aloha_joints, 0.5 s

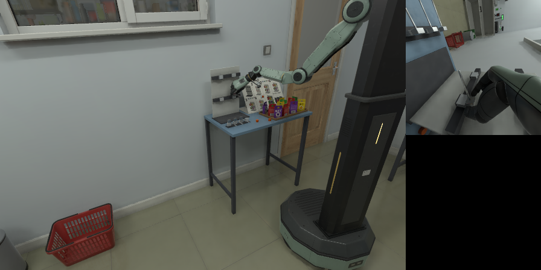R joints -26 31 67 35 -53 -103, 722 407 199, 69 16 -71, -23 97 0, 18, tips 19 30 149, 20 81 150, 8 54 77, -14 51 70. Torso joints 783. Base. Camera -875 985 622, 89 -16 -43, -21 -98 -8
[-0.450, 0.539, 1.163, 0.619, -0.928, -1.804, 0.16, 0.019, 0.030, 0.149, 0.020, 0.081, 0.150, 0.008, 0.054, 0.077, -0.014, 0.051, 0.070, 0.783, 0.000, 0.000, 0.000]

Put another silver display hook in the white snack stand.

[-0.457, 0.492, 1.309, 0.575, -1.006, -1.730, 0.17, 0.020, 0.029, 0.149, 0.020, 0.083, 0.150, 0.008, 0.053, 0.088, -0.014, 0.049, 0.079, 0.783, 0.000, 0.000, 0.000]
